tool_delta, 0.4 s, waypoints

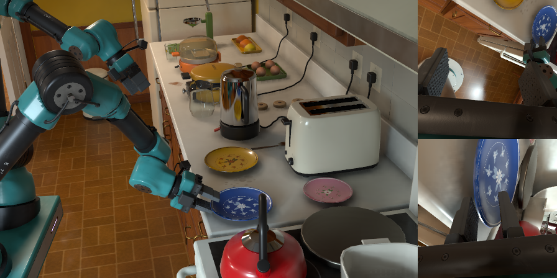R -31 791 1243, 88 47 -1, 47 -88 -1, 30. L -242 565 1549, 54 83 -13, 40 -39 -83, 94. Camera 819, -2 44 90, 100 5 0

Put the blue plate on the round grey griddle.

R500503509500500500470 L500500500
